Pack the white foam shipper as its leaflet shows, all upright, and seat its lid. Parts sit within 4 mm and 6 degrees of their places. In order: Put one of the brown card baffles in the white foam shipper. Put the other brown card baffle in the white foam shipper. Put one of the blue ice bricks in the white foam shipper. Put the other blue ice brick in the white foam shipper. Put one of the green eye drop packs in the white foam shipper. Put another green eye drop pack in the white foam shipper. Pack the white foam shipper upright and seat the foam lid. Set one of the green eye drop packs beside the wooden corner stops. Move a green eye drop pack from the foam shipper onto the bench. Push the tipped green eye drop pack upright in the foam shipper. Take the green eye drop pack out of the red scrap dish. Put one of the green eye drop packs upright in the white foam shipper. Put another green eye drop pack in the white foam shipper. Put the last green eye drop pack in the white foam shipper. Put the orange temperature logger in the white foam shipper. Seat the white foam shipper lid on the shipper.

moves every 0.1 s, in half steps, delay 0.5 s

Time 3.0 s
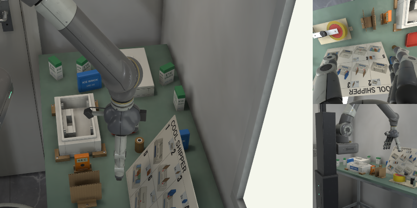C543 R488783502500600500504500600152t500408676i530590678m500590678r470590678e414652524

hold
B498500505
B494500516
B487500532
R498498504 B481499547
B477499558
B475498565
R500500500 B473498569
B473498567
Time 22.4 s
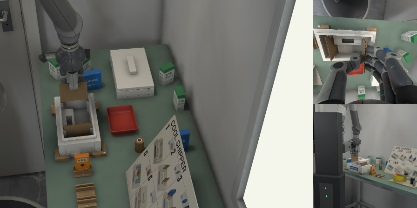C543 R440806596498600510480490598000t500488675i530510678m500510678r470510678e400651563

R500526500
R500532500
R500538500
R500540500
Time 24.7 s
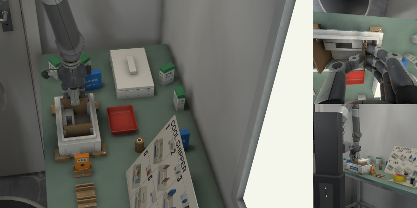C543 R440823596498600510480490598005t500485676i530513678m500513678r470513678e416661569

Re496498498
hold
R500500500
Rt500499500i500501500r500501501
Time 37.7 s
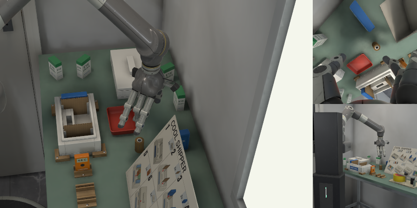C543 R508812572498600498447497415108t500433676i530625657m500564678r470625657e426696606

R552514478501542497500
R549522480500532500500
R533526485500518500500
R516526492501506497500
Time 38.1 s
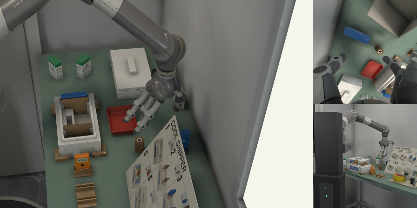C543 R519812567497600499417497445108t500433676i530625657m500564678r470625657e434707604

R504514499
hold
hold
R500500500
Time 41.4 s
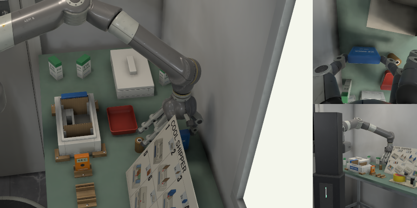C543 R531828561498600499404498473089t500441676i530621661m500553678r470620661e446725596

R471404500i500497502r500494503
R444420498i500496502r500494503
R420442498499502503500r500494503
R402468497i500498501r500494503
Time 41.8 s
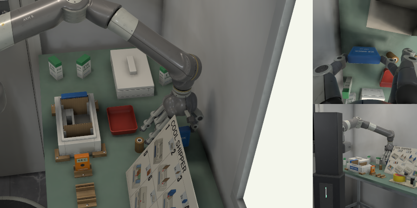C543 R531822561498600499404498473088t500441676i530609669m500553678r470610668e445722596

R395488497499504503500i500496502r500494503
R394498498
R392498496499502503500e433466537
R392500496499504503500i500497502r500498501e434470534
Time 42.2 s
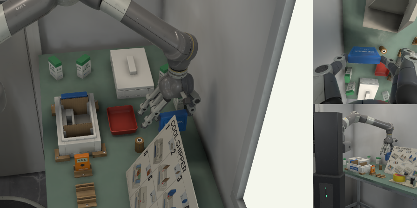C543 R525803561499600499404499473088t500441676i530606671m500553678r470603672e438708600

R392500496
R392500496498502501500
R391500495498504501500i500500499
R392500496
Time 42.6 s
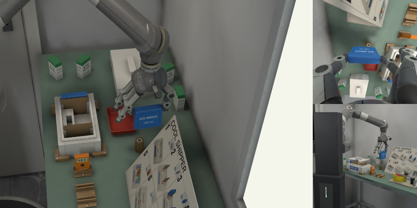C543 R503799560499600500403499475088t500441676i530601674m500553678r470597676e424696608

R395500497499502503500i500500499
R401500495i500496501
R414502497499502503500
R441508498
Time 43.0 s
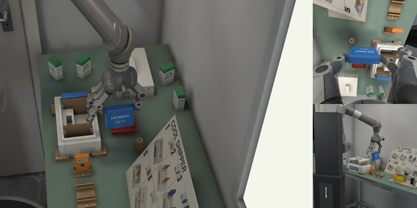C543 R479799560499600500403499477088t500442676i530599675m500553678r470595676e408688615

R468510499499502503500
R487508499
hold
hold
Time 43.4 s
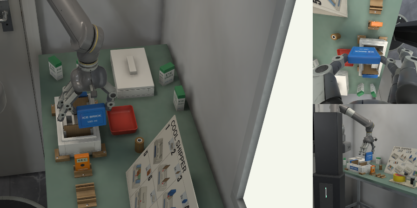C543 R456799559499600500402499479088t500441676i530597675m500553678r470595676e393682617

R500498500
R500500500
R500510500499500503500
R500522500
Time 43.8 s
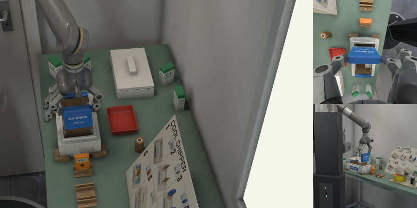C543 R448800559498600500402498480088t500441676i530595676m500553678r470595676e388681618

R502534499
R499542498
R499542498
R500540500
R500538500
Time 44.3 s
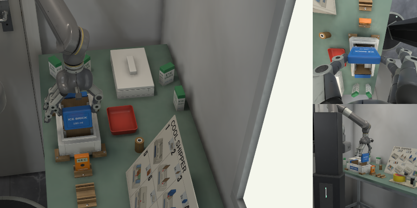C543 R447802559497600499402497480088t500441676i530595676m500553678r470595676e389682619

R498538501
R500538500
R500534500
R500528500
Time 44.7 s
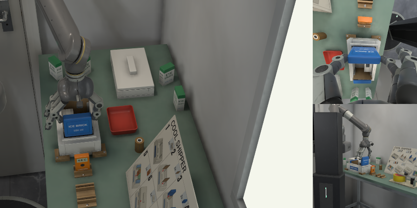C543 R447810559496600499402496480088t500441676i530595676m500553678r470595676e394687620

R498520501
hold
R500502500
hold
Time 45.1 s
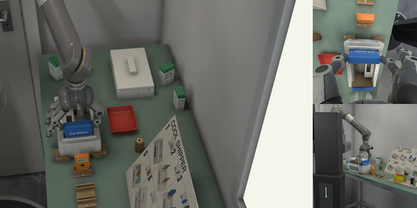C543 R447819559496600499402496480088t500441676i530595676m500553678r470595676e400693622

hold
Rt500513500m500481498
R500498500t500504500m500493500
Rt500499500m500501500
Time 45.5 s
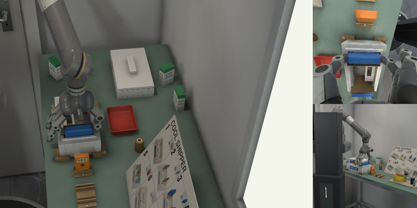C543 R447824559497600499402496480088t500441676i530595676m500553678r470595676e402696623

R500496500t500498500m500502500
R500486500t500497500m500503500
R499474498
R499456498i500502499m500502500r500502499
R500444500t500497500i500512494m500507500r500512493
R500452500t500496500i500516491m500508500r500517491
R500468500i500521488r500519488
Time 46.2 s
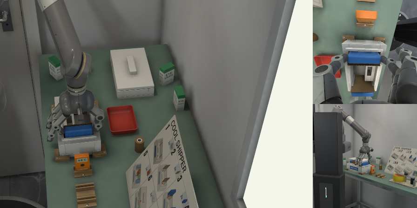C543 R447823559497600499402497480093t500439676i530595676m500555678r470595676e402696623

R501486502t500499500i500517489r500515489
R500496500t500499500i500512491r500510492
Ri500506495r500509493
Rt500499500
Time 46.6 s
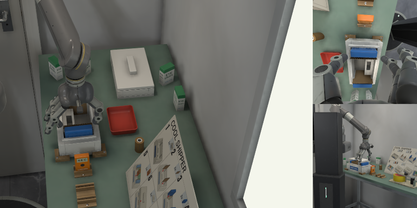C543 R447813559497600499402497480100t500437676i530601673m500560678r470602673e397689621

R503500501500498500500t500502500i500505496m500496500
R505500504500492500500t500510500m500488500r500501499
R508500509501484502500t500512500
R515500519501470502500m500488500
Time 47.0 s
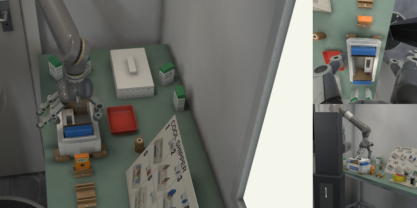C543 R447810559497600499402497480107t500434676i530620661m500564678r470620661e394686620

R522500526501456502500t500506500m500488500
R525500531499448503500t500504500m500488500
R526500533499446503500t500506500m500488500
R527500535501446502500t500510500m500488500
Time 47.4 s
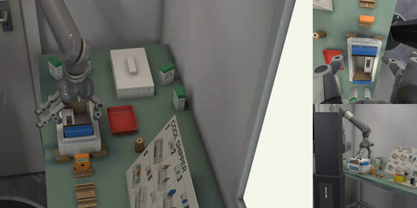C543 R448811560497600499403496476095t500439676i530624657m500557678r470624657e394686620

R528498532501446502500t500511500m500489500
R528498532499446503500t500512500m500495500
R526500533499446503500t500512500m500496500
R526500533499446503500t500501500
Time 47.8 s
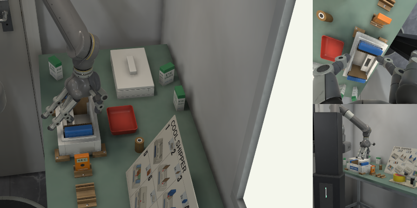C543 R453811565495600498417495445074t500446676i530625657m500543678r470623658e395684618

R526500533499448503500t500506498i500497502m500487497r500499500
R526500533499448503500t500504500i500500499m500499500r500501498
R527500535498446501500t500508499i500499501m500493498r500501499
R527500535498446501500t500515497i500496504m500484495r500501500
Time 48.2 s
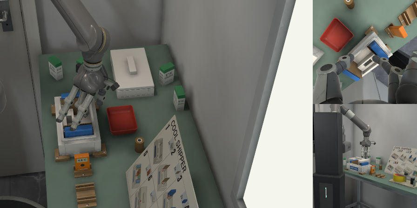C543 R459810573494600495447493415051t500458676i530625657m500532678r470623658e396681616

R526500533498446501500t500502500i500501499m500505501r500505496
R526500533498446501500r500505496
R526500533498446501500m500513503
R526500533498446501500
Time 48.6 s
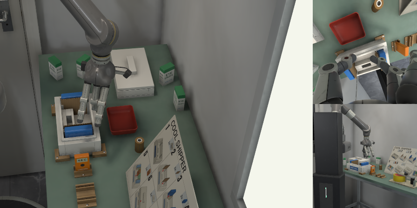C543 R465811580494600492486491401039t500464676i530623658m500526677r470619662e397680614

R526500533497446499500
R525500531497446499500r500502498
R525498531497446499500
R526498533497446499500
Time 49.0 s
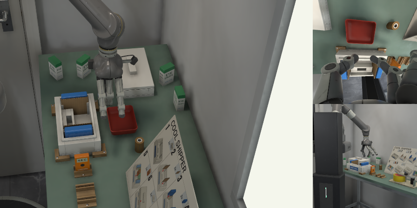C543 R471811587497599489528490405036t500469675i530623658m500528678r470624657e398679613

R526500533497446499500
R525500534499448498500r500503497e507498496
R525500531499446498500
R525500531499446498500
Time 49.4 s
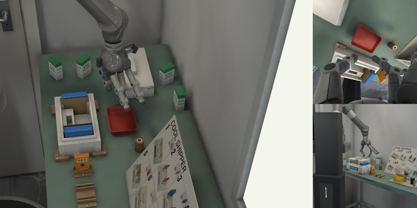C543 R477811594502599486565488425040t500468676i530624657m500530678r470623659e400679611

R526500533499446498500
R526498533498446497500
R525500531498446497500
R525500531499446498500
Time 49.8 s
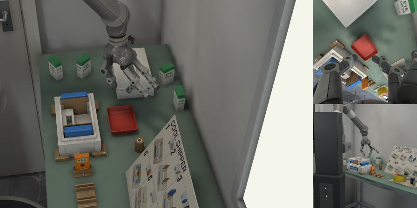C543 R483811602508599486590487458040t500468676i530624657m500530678r470623659e402678610

R527500530501446497500
R527498530501446497500
R525498531501448497500
R525500531501448497500
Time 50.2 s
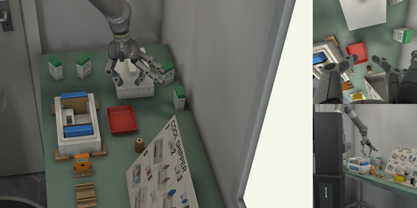C543 R489811609515598489599485499040t500468676i530624657m500530678r470622659e405677607

R527500530501446497500
R527500530501446497500
R527498530502446496500
R527500530502446496500
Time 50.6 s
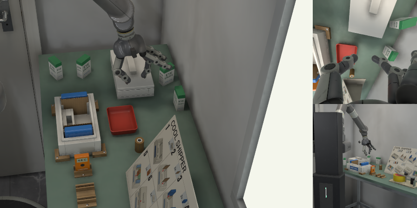C543 R495811616519598496590484540040t500468676i530624657m500530678r470622659e410676602

R527500530502446496500
R528500532503446498500
R527500530503446498500
R527500530503446498500e540520469
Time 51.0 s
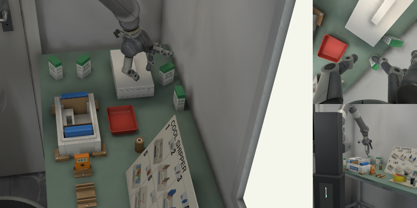C543 R501811623521598504566483573040t500468676i530624657m500530678r470622659e417676597

R527500530503446498500
R528500532503446498500
R530500531503446498500
R530502531504446499500
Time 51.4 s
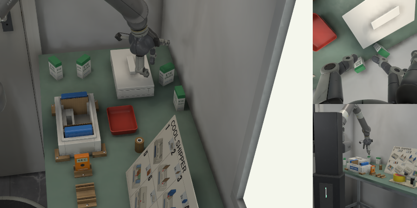C543 R507811630520597514530481594040t500468676i530624657m500530678r470622659e425678589

R530502531504446499500
R530504531504446499500
R528510532503448501500
R528522532503458501500
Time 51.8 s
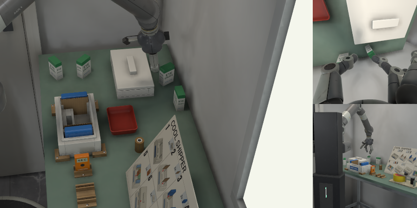C543 R513811637514597522488479597040t500468676i530624657m500530678r470622659e434683583

R528532532503472501500
R518534524502486499500
R508530512
R502516503
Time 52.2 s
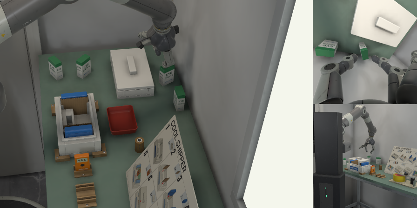C543 R519811644503596528450477583040t500468676i530624657m500530678r470622659e444694578

hold
hold
hold
R499500503503502498500
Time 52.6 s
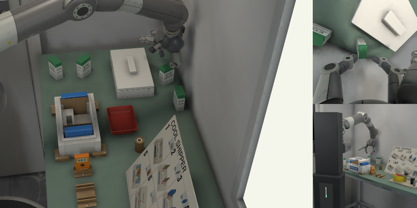C543 R524818650497596529435476572040t500468676i530624657m500530678r470622659e450710581

R502504506506504494500
R503514505
R502522503
R502534503
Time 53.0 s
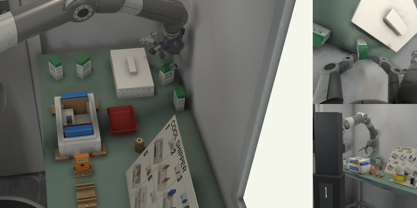C543 R524819650498596529435476573040t500468676i530625657m500530678r470622659e451712581

R499538503
R500530500
R500520500
R500510500
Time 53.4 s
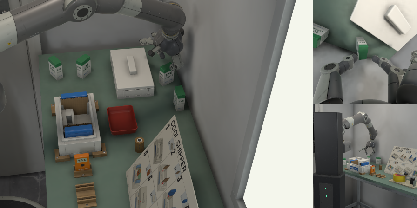C543 R525821651501595531436476573040t500468676i530625657m500530678r470622659e451711580

hold
R499500498
hold
Rt500504500m500496500r500502498
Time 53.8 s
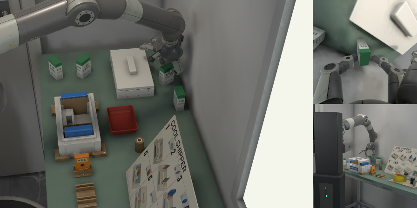C543 R525828652501595531436476573040t500468676i530625657m500530678r470622659e452716581

Rm500495500
Rt500504500
Rt500504500m500495500r500503497
Rt500504500m500495500
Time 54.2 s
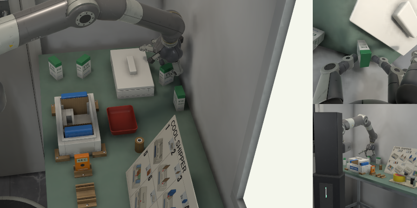C543 R525829652501595531436476573040t500468676i530625657m500530678r470622659e452717581

Rt500504500m500495500
Rt500499500m500499500
Rt500502499i500499502m500495498r500503498
Rt500505498i500496504m500491496r500499501
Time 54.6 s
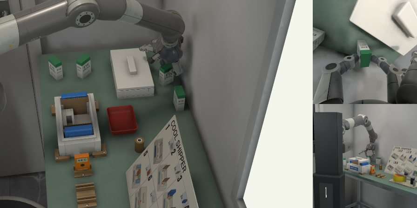C543 R525829652501595531436476573031t500471676i530625657m500526678r470621660e452717581

Rt500508498i500493506m500489496r500494505
R500498500i500493506r500492506
R500488500i500492506r500491507
R500474500i500492506r500493505
R500448500i500492506r500492505
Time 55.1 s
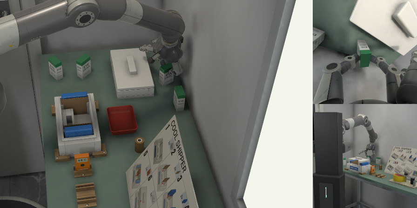C543 R525829652501595531436476573026t500473676i530625657m500522678r470622660e452717581

R497426499i500492505
R491410494i500492505r500494504
R483406485i500492505r500494504
R465418468500504500500i500492504
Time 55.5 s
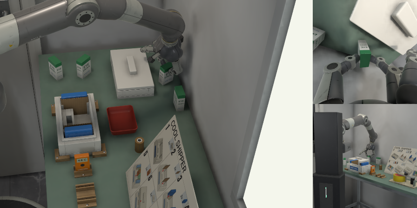C543 R525828652501595531436476573024t500474676i530615665m500521677r470613667e452716581

R445438452500508500500r500499501
R432462440499512503500
R426484434499514503500i500496502m500491498r500503498e451416462
R423498431499514503500i500496502r500504497
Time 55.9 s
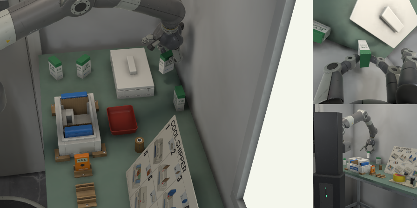C543 R524811651501595532436477573024t500474676i530606671m500521677r470605672e449706579

R422500432498514501500
R422500432498514501500t500508498m500490497
R422500432499512503500
R422500432499512503500
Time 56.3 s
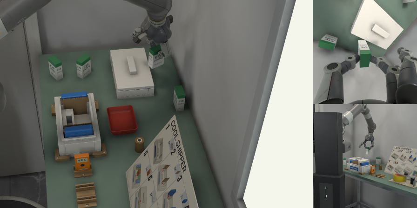C543 R511799640504595532441476577024t500474676i530598675m500521677r470604673e441685571

R423500433498514501500
R423500433498514501500
R423500433499514503500
R423500433499514503500
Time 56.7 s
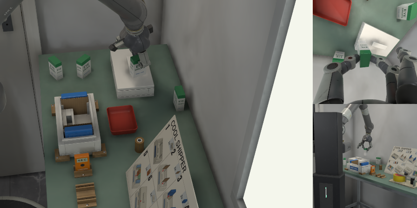C543 R494799625507595531450477584024t500474676i530595676m500522678r470602674e429669563

R423500431498514501500
R423500433500512500500
R423500433501512502500
R429502436499512503500
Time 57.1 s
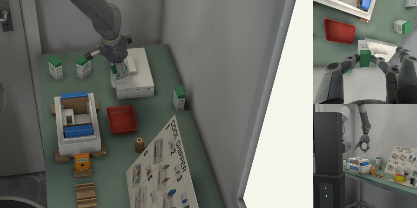C543 R477799610511595530460476588024t500474676i530595676m500522678r470602674e418659554

R439502447498512501500e452484486
R458506465e471492493
R476510482499502503500
R492508491
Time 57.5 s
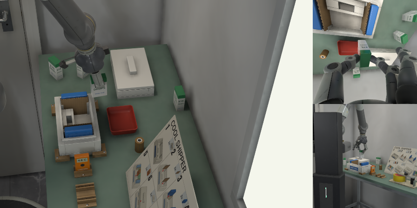C543 R459799595514595529469476592024t500474676i530595676m500522678r470602674e406652547

hold
hold
hold
R498510501494502499500
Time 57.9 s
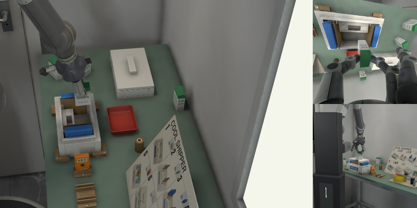C543 R448800585516595528476476594024t500474676i530595676m500522678r470602674e397648542

R497522502492502498500
R497538502
R500552500497500499500
R502558499
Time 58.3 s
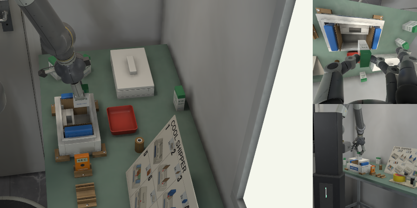C543 R447801585515595528476476594024t500474676i530595676m500522678r470602674e397648541

R500558500
R497554499
R499550498
R500540500
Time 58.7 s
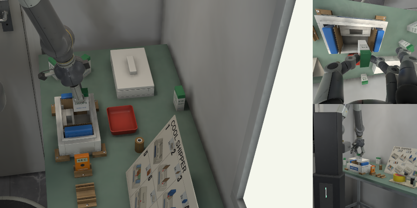C543 R447807585515596524477480595024t500474676i530595676m500522678r470602674e402650544

R500526500
R500512500
hold
hold
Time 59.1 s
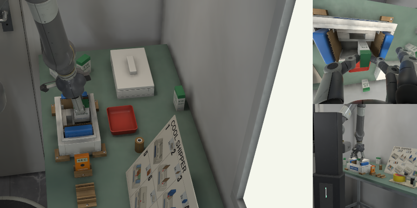C543 R447820585515596524477480595024t500474676i530595676m500522678r470602674e418659542

Rt500504499m500495499r500503498
R500498500t500499500m500499500r500501500
Rt500498500m500501500
R500496500t500497500m500502500
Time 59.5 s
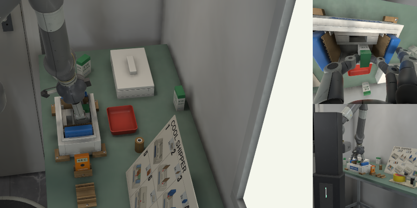C543 R447825585515596524477480595024t500474676i530595676m500522678r470602674e426664540

R500488500t500497500m500504500
R498476501t500495500i500508496m500506500r500507496
R497458507i500517491m500506500r500513491
R497448514i500517490r500516489
R498460525498504501500i500516489r500514489
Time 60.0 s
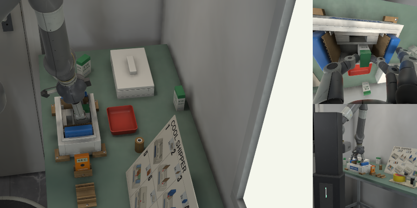C543 R447825585515596524477480595028t500472676i530595676m500523678r470602674e426664540

R498480533497510502500i500513490r500510492
R499490539497512502500i500511491r500506495
R498490537497510502500r500504497
R495490537497510502500i500504497
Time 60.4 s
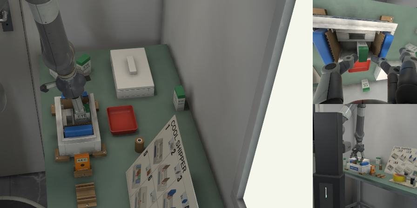C543 R447818586516596524477480595038t500468676i530606671m500529678r470611668e419659542

R496496538498512504500
R497500540498514504500r500502498
R497500540497514502500
R497498540497512502500e476504551
